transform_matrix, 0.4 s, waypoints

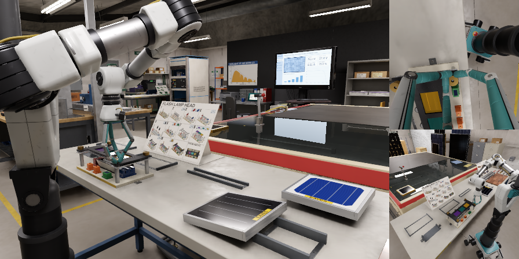R 221 158 98, 0 -1 -100, -98 19 -1, 11, tips 0 -11 195, 5 2 196, -6 -18 190. Base. Camera 181 -803 374, 33 93 -18, 94 -34 -2
matrix: -0.193 -0.981 0.005 0.221 -0.981 0.193 -0.011 0.158 0.010 -0.007 -1.000 0.098; gripper: 0.011; thumb: 0.000 -0.011 0.195; index: 0.005 0.002 0.196; middle: -0.006 -0.018 0.190
base: 0.000 0.000 0.000

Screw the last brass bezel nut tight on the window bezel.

matrix: -0.233 -0.973 0.002 0.218 -0.973 0.233 0.000 0.166 0.000 -0.002 -1.000 0.100; thumb: 0.000 0.003 0.192; index: -0.011 -0.006 0.189; middle: 0.009 -0.005 0.190
